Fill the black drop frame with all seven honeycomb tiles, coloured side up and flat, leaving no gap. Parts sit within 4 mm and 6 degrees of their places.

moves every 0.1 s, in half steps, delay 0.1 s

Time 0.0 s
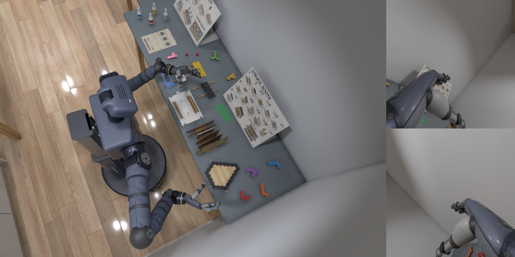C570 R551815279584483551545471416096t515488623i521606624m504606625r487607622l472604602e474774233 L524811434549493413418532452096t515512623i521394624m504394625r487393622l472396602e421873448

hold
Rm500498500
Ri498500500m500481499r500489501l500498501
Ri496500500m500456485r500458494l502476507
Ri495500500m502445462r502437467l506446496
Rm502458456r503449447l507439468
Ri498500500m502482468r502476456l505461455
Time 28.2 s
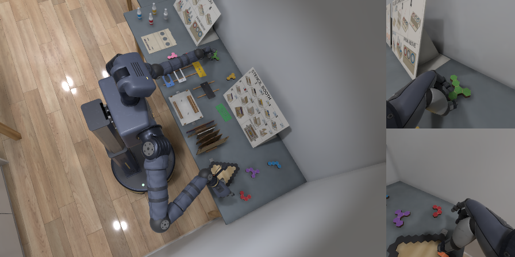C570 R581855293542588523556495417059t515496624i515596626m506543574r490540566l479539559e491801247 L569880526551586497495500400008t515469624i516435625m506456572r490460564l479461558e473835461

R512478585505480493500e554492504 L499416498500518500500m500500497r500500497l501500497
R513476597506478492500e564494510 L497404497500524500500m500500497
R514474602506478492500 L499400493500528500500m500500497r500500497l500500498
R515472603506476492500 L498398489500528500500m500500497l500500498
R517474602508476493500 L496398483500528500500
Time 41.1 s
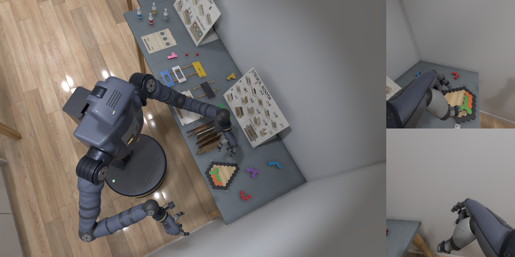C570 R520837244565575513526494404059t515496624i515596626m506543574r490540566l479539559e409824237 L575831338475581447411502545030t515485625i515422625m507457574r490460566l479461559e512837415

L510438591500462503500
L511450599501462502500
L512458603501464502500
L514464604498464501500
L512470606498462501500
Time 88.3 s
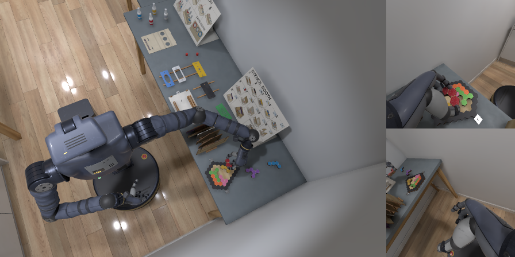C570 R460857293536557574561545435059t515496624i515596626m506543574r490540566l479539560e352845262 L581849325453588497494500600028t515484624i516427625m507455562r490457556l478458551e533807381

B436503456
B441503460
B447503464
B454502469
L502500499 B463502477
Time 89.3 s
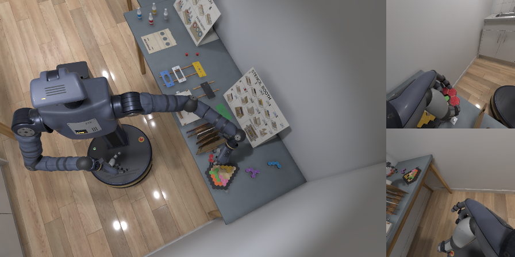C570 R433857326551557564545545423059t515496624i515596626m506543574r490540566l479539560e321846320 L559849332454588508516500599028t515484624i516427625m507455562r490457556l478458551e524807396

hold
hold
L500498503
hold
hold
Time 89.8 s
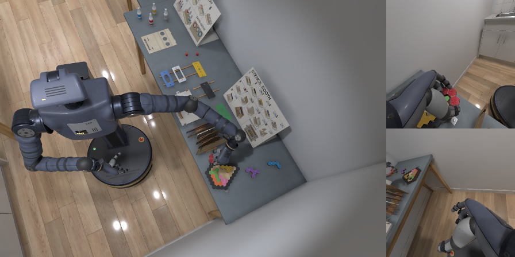C570 R434857326551557564545545423059t515496624i515596626m506543574r490540566l479539560e321846320 L559849331454588508516500599028t515484624i516427625m507455562r490457556l478458551e524807395

hold
hold
L501500502500488500500 B500500500
L503500500500474500500
L504502502500466500500
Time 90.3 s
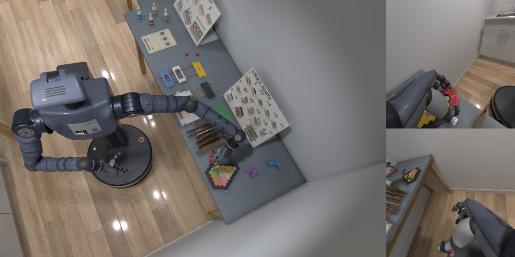C570 R434857325551557564545545423059t515496624i515596626m506543574r490540566l479539560e321846320 L559849331453588506513500599028t515484624i516427625m507455562r490457556l478458551e524807396

L504500502500464500500
L504502502500462500500
L504502502500460500500
L504502502500460500500
L506502500499462498500
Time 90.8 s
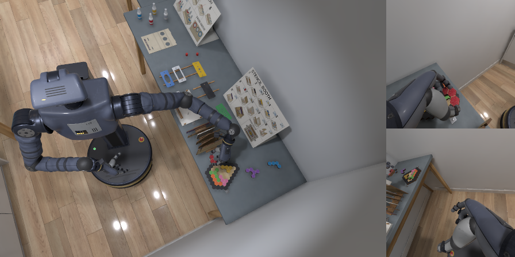C570 R434857325551557564545545423059t515496624i515596626m506543574r490540566l479539560e321846320 L560850330454588491479500598028t515484624i516427625m507455562r490457556l478458551e517813405

L506504500500462500500
L506504500500462500500
L507504499500462500500
L507504499500462500500
L507504499500462500500e476510524
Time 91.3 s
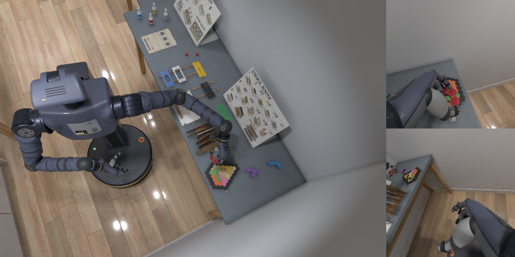C570 R434857325551557564545545423059t515496624i515596626m506543574r490540566l479539560e321846320 L562851330460588475446500584028t515484624i516427625m507455562r490457556l478458551e509819412

L507504499499460498500
L509504498499460498500
L509504498500462500500
L510504496500462500500
L512506495500462500500
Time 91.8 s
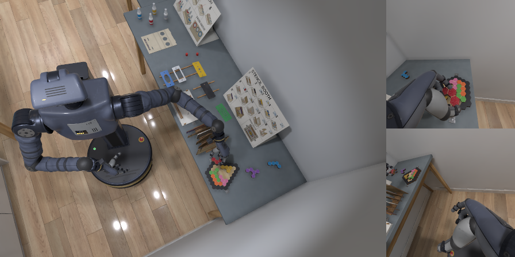C570 R434857325551557564545545423059t515496624i515596626m506543574r490540566l479539560e321846320 L565852329472588462420500560028t515484624i516427625m507455562r490457556l478458551e502822417

L510506496500462500500
L510506496500460500500
L512508495500460500500
L512508495500462500500
L510510496500462500500
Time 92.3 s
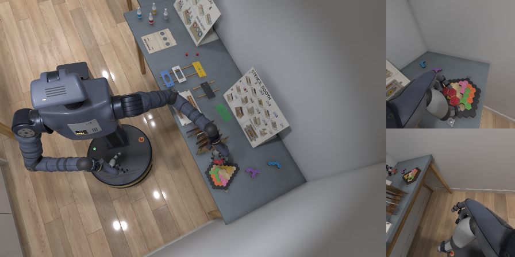C570 R434857325551557564545545423059t515496624i515596626m506543574r490540566l479539560e321846320 L569853328487588454404500527028t515484624i516427625m507455562r490457556l478458551e498828415

L510510496500460500500
L509512495500460500500
L508512493502462499500
L506514495502462499500
L506516498500462500500
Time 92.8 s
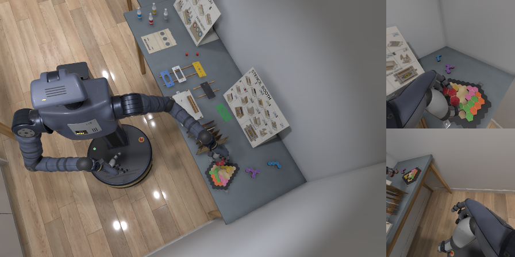C570 R434857325551557564545545423059t515496624i515596626m506543574r490540566l479539560e321846320 L572856327504588453400500492028t515484624i516427625m507455562r490457556l478458551e493836406

L506516498500460500500
L505516496501460502500e489520454
L505516496501462502500
L503516497502462499500
L502518496502462499500
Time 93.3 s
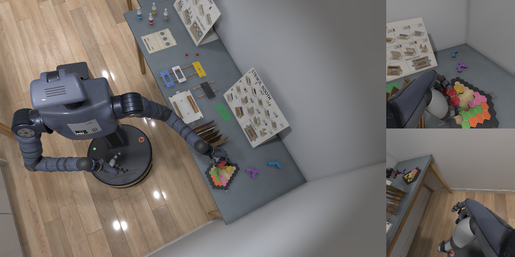C570 R434857325551557564545545423059t515496624i515596626m506543574r490540566l479539560e321845320 L575860326520588457410500457028t515484624i516427625m507455562r490457556l478458551e490842394

L502516496500462500500
L502516496500460500500
L502518496500460500500e498506449
L502518496500462500500
L500516497500462500500
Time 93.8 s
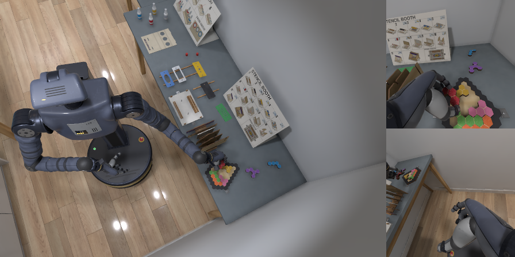C570 R434857325551557564545545423059t515496624i515596626m506543574r490540566l479539560e321845320 L576865325534588467431500428028t515484624i516427625m507455562r490457556l478458551e487846379

L500516497501462502500
L500516497501460502500
L500516497500460500500
L499514496500462500500
L500512497500462500500
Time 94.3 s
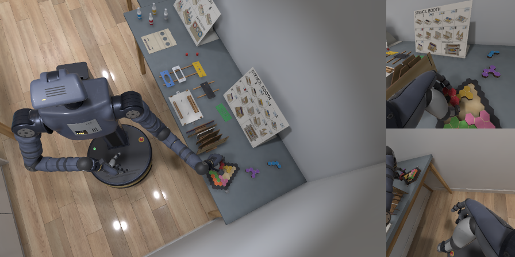C570 R434857325551557564545545423059t515496624i515596626m506543574r490540566l479539560e321846320 L576870325543588481461500408028t515484624i516427625m507455562r490457556l478458551e487845364

L500512497500462500500
L500512497500462500500
L499512496500460500500
L499510496500460500500
L500510497500462500500
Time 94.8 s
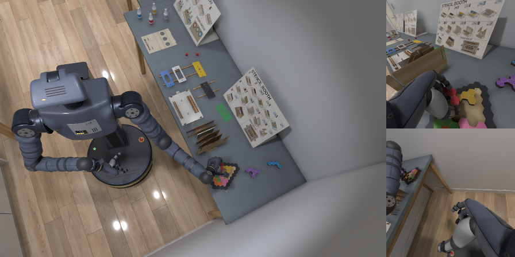C570 R434857325551557564545545423059t515496624i515596626m506543574r490540566l479539560e321846320 L576873325547588498496500400028t515484624i516427625m507455562r490457556l478458551e490841350

L502508499501462502500
L500508497501462502500
L502506496500462500500
L500508497500464500500
L502508499500472500500
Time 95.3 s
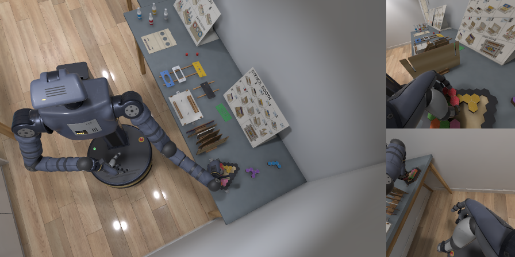C570 R434857325551557564545545423059t515496624i515596626m506543574r490540566l479539560e321846320 L576875325545588515531500405028t515484624i516427625m507455562r490457556l478458551e497830338

L502510499500482500500
L500506500500490500500
hold
hold
hold
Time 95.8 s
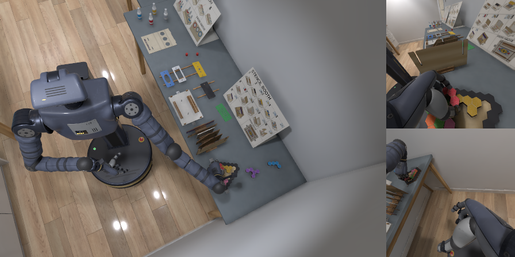C570 R434857325551557564545545423059t515496624i515596626m506543574r490540566l479539560e321846320 L577877325542588522546500411028t515484624i516427625m507455562r490457556l478458551e502822333

hold
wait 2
L496500495497504503500
L492502491494506505500
L493504492
L497506497
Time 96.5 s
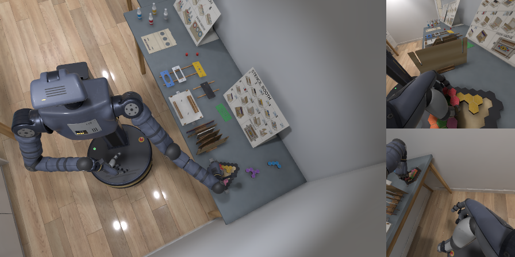C570 R434857325551557564545545423059t515496624i515596626m506543574r490540566l479539560e321845320 L575878324541589519543499410028t515484624i516427625m507455562r490457556l478458551e501824334

L500506500
L500506500
L500504500
hold
L500500500
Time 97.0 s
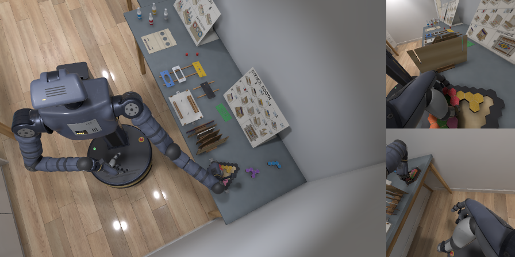C570 R434857325551557564545545423059t515496624i515596626m506543574r490540566l479539560e321845320 L575879323541589519543499410028t515484624i516427625m507455562r490457556l478458551e501824333

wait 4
L500500500500498500500
L502502499500494500500
L502504499
hold
L500504500
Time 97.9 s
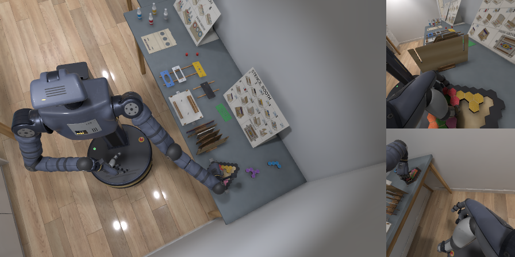C570 R434857325551557564545545423059t515496624i515596626m506543574r490540566l479539560e321845320 L576880323540589520546499411028t515484624i516427625m507455562r490457556l478458551e503821332

L500506500
Lt502487499
hold
hold
hold
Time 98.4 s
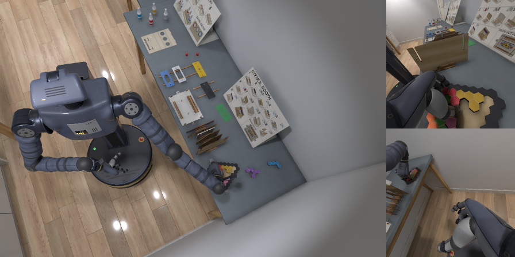C570 R434857325551557564545545423059t515496624i515596626m506543574r490540566l479539560e321845320 L576881323540589520546499411028t516484625i516426625m507455562r490457556l478458551e503821332

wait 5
Lt500494499i500506499
Lt499500500i500501500
Lt500502500i500498500
Lt500502500i500497500
Lt501503500i500495500
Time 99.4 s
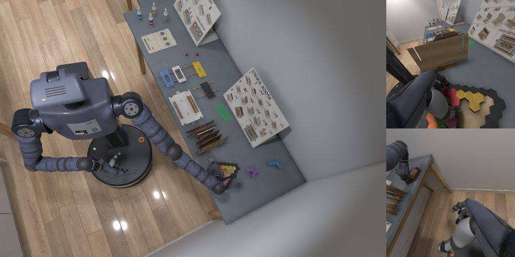C570 R434857325551557564545545423059t515496624i515596626m506543574r490540566l479539560e321845320 L576881323540589520546499411031t515486625i516426625m507455562r490457556l478458551e503821332

Lt500507500i500490500m500501503r500501502l500501501
Lt500505500i500488500m500501506r501503503l501503503
Li499489500r500502506l501502506
Li499493500m500500506r500501504l501501504
Lm500500506r500500503l500500502
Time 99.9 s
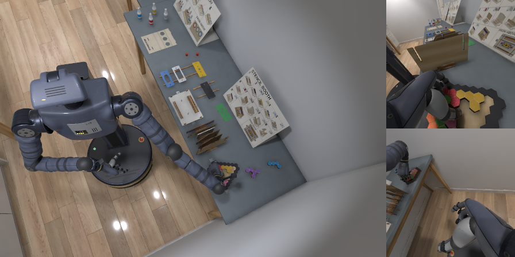C570 R434857325551557564545545423059t515496624i515596626m506543574r490540566l479539560e321846320 L576881323540589520546499411042t516492625i516413625m507456568r490460560l479460555e503821332

L500498500t499500500r500500502l500500502
L500496500i499499500m500501503r500500502l500500503
L500490500i500503500r500500502l500500502
L498478501500502500500i500504500r500500502l500500502
L498468501500510497500r500500502
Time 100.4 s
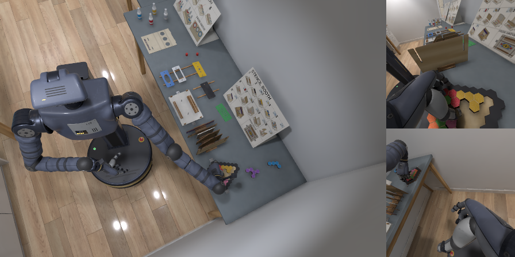C570 R434857325551557564545545423059t515496624i515596626m506543574r490540566l479539560e321846320 L576879323540590520546499411042t515492625i515412625m507457574r490460564l478460558e503821332

L498460501502520496500i500502500r500500502l501500501
L497456503502530496500e455548515
L497448503503534495500e453546516
L494446505503534495500
L494444505502534493500
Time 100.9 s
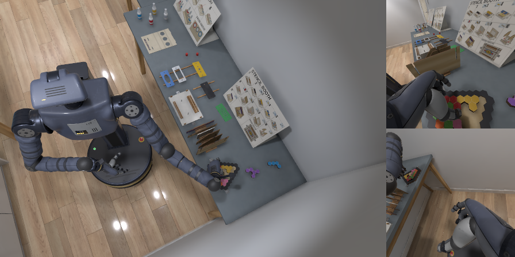C570 R434857325551557564545545423059t515496624i515596626m506543574r490540566l479539560e321846320 L575867323547588511524499403041t515492625i515415625m507457574r490460566l479460559e494832336

L492444507502534493500
L488444508502534493500
L481448511502534493500
L474454512501536492500
L468466518499536493500
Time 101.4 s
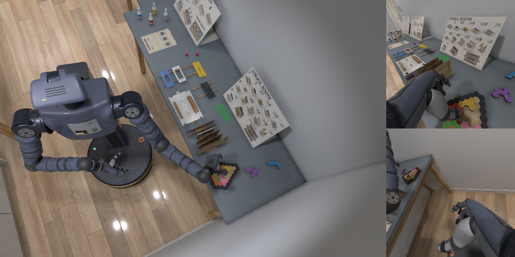C570 R434857325551557564545545423059t515496624i515596626m506543574r490540566l479539560e321846320 L572852325553585495492500400041t515492625i515415625m507457574r490460566l479460559e487841347

L462484520499534493500
L463496519499534493500
L468500518499534496500
L475500514499530496500e474516565
L482500510499526496500
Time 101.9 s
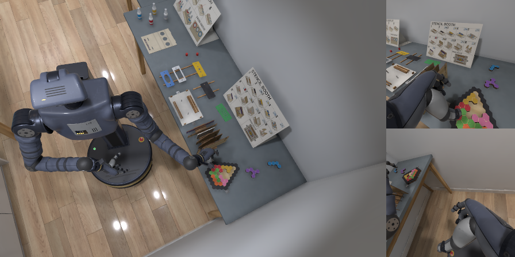C570 R434857325551557564545545423059t515496624i515596626m506543574r490540566l479539560e321846320 L563849329553582477461500408041t515492625i515415625m507457574r490460566l479460559e477849363

L490500506499518496500
hold
hold
hold
B502500502
